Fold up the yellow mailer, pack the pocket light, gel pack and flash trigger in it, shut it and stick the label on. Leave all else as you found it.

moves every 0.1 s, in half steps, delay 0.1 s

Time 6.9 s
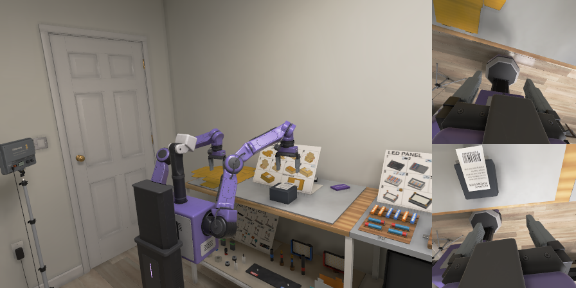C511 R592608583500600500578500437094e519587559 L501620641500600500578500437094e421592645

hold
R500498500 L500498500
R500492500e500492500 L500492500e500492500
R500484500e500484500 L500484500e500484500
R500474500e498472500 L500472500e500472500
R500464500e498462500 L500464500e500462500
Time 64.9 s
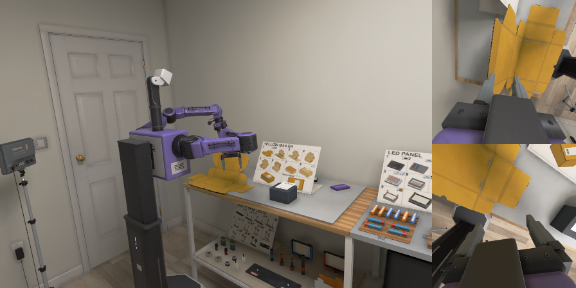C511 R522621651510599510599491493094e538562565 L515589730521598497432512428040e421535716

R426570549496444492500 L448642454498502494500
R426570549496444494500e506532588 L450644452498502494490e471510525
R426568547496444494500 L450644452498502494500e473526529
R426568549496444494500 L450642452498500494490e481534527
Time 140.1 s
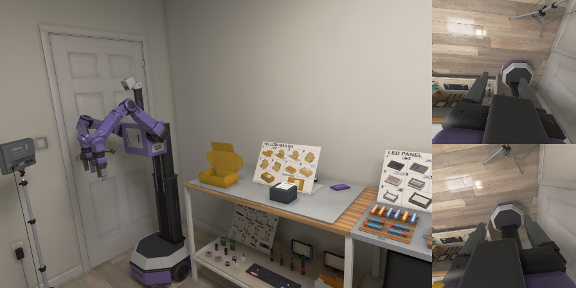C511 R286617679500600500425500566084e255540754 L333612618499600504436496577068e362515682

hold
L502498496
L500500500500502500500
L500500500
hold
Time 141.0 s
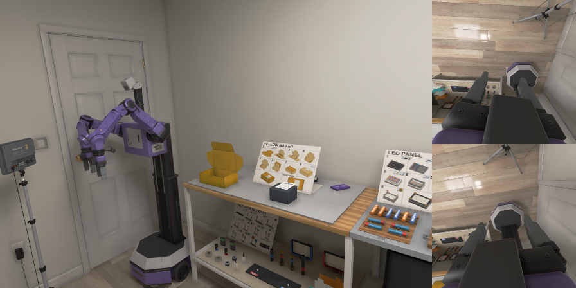C511 R286618680500600500425500566084e256540756 L333610616500600500438500579068e361515685

B456500491
B447500488
B439500484
B434501482
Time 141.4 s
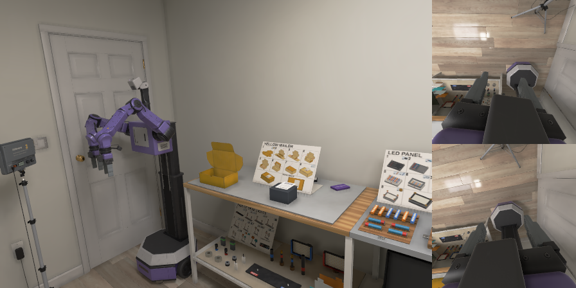C511 R295617696500600500427500569084e267540772 L340610631500600500441500581068e370515698

B430501479
R500498504 B429501479
L500498502 B428501480
B431501479
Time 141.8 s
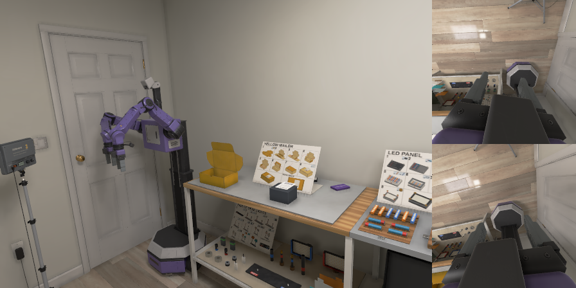C511 R310617720500600500431500573084e287540798 L352610653500600500445500584068e385515718

B435501480
L500500498 B442501483
R498502496 B450501485
B459500488
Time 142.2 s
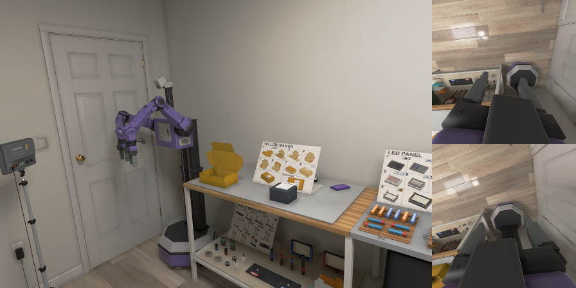C511 R328617746500600500436500577084e311540826 L365609676500600500451500587068e404515741

B470500492
B481500495
hold
B498500505
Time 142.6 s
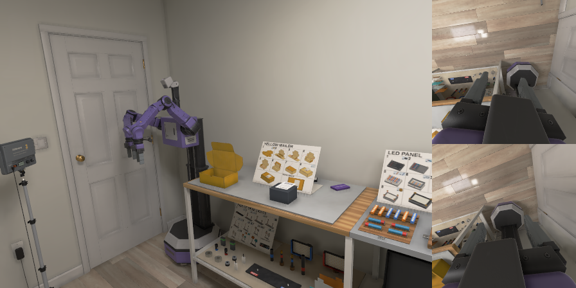C511 R336617754500600500437500578084e317540833 L371609684500600500452500588068e409514746

B501500516
B500500530
L506500500 B500500542
R506498498 L508500500 B500500553
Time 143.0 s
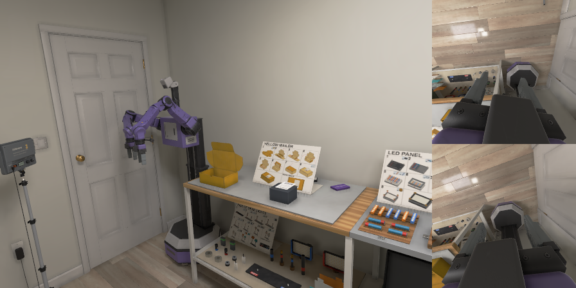C511 R339617749501600500433500574084e317540825 L378610681500600500447500585068e415515745

L506500498500498500500 B500500563
R502500496 L502500498 B500500571
B500500577
L502500500 B500500580
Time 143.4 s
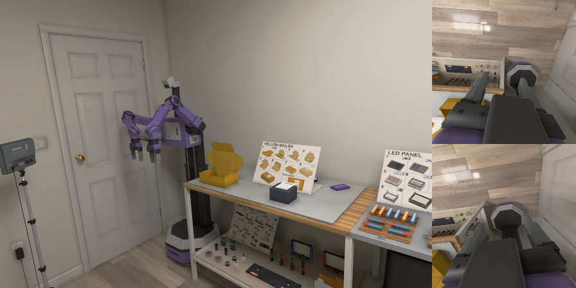C511 R352617735500600500422500563084e319540809 L402610674500600500434500575068e427515744

B500500583
B500500583
B500500581
B500500577
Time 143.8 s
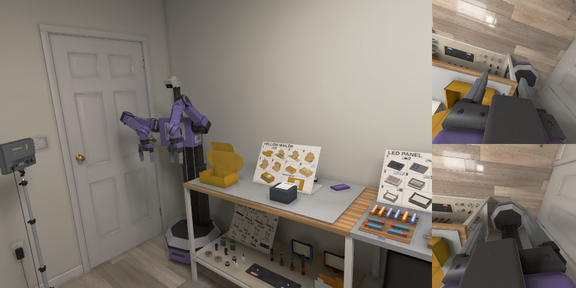C511 R375617719500600500410500543084e325540783 L438610671500600500419500558068e445515745

B500500571
B500500563
B500500554
R498500502 B500500544
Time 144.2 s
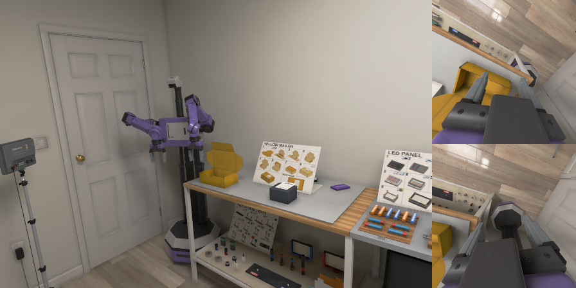C511 R398617710500600500403500524084e336540763 L469610676500600500409500540068e461515749

B500500532
L496498500 B500500519
R496500500
R494500500 L494498500
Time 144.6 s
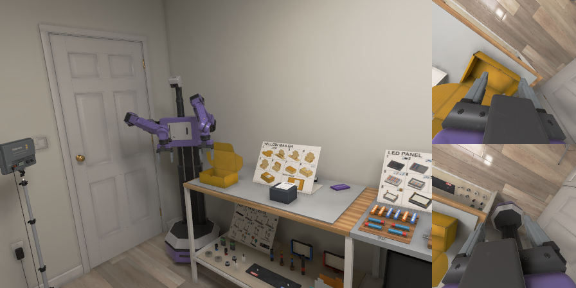C511 R410617707500600500401500514084e343540753 L484610680500600500405500531068e469515752

hold
hold
hold
hold
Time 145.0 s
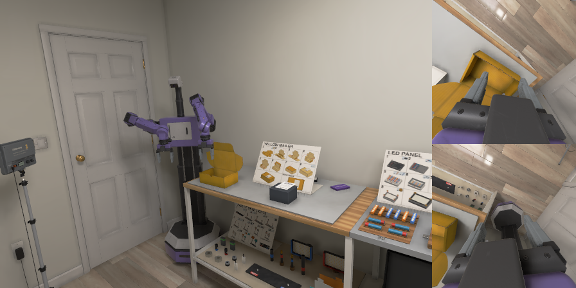C511 R409617707500600500401500514084e342540754 L483610680500600500405500531068e469515752

L539474486488494506500
L577448473478490513500
L615424461469484517500
L631418461469482517500
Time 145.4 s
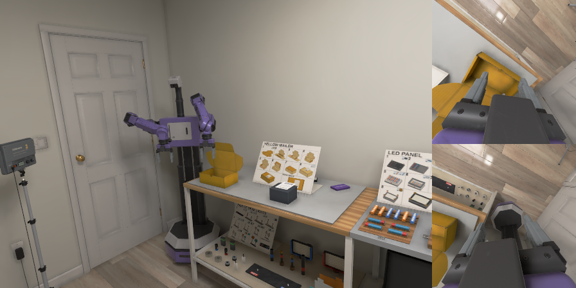C511 R408617707500600500401500514084e342540754 L487607679498600496404499529068e472513753

L639420464470478511500e579474519
L643424472476474505500e565482515
L646432486482468495500e542490510
L648438502490462488500e530494507
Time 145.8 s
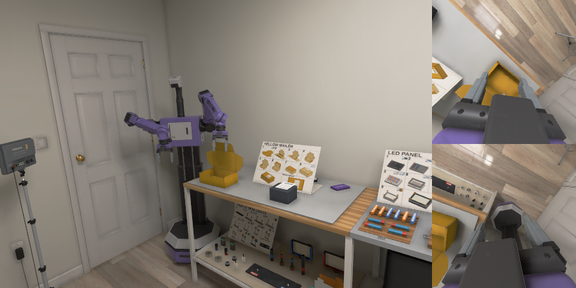C511 R409617708500600500401500514084e342540754 L508594673491597479402495519068e485508756

L653450524495460484500e522496505
L656460540497460486500e524496505
L656470554500462490500
L653476562500466492500
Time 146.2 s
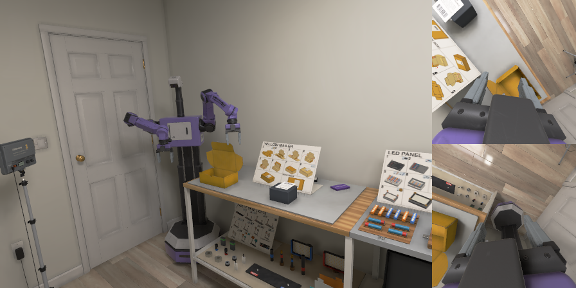C511 R409617707500600500401500514084e342540754 L532586674502597474400502498068e490507757

L651480570500468496500
L647484574500470498500
L645488578500472502500
L643490580498474502500
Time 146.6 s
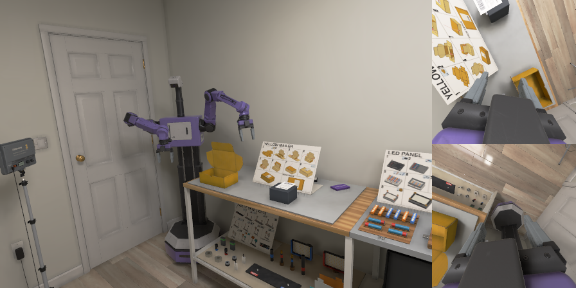C511 R409617707500600500401500514084e342540754 L556582684509596475402504480068e498506759

L643494580498474504500e573512515
L641496582500476504500
L642500586502478504500
L638504589504480502500
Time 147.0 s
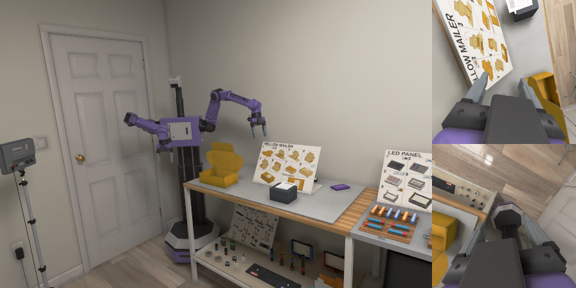C511 R409617708500600500401500514084e342540754 L579581697511596476406502466068e510507762

L634516595506482500500
L628530597508484498500
L612560592510490496500
L593590580510496494500
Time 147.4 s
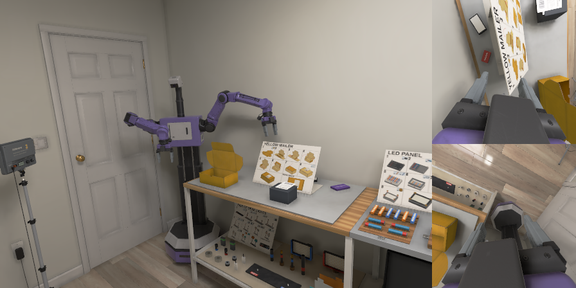C511 R409617707500600500401500514084e342540754 L601583711512597479410502457068e524512765

L568622559508502494500
L549642536504504494500e549554486
L533656515500506498500e551562484
L524660501496506500500e553572486
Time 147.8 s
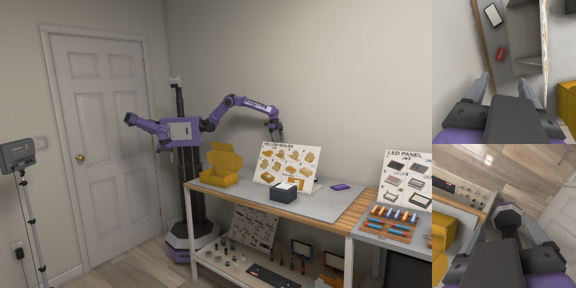C511 R409617708500600500401500514084e342540754 L614599722514598484410505456068e534520765

L520662491492508500500e560580492
L517662485490508502500
L515664481488508502500
L511654480486506503500
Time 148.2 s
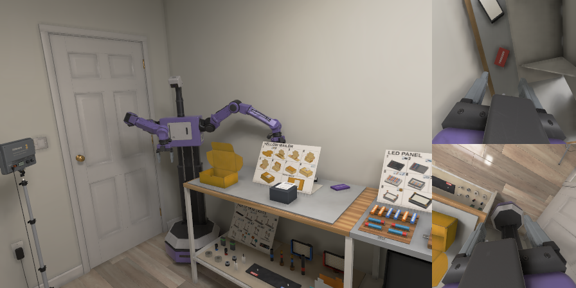C511 R409617707500600500401500514084e342540754 L618627721512597480408503460068e545536763

L507612484
L504562490
hold
L498504498
